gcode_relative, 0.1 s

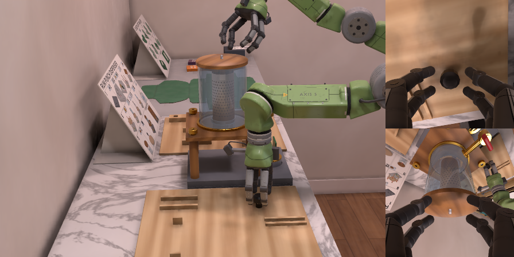R 611 -97 379, 34 51 -79, -82 57 0, 55, tips 19 -36 146, 18 35 146, -18 35 146, -18 -35 146. L 526 190 46, -1 -1 -100, -8 -100 1, 47, tips 19 31 147, 18 -31 147, -18 -32 146, -18 31 147. Base. Camera 446 1439 697, 18 -92 -35, -98 -18 -4

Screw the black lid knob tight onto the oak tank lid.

T1 G91 G1 X0.0 Y0.0 Z0.0 A0.0 B0.0 C0.0 S55.1
T2 G91 G1 X0.0 Y0.1 Z-1.3 A0.0 B0.0 C0.0 S47.3
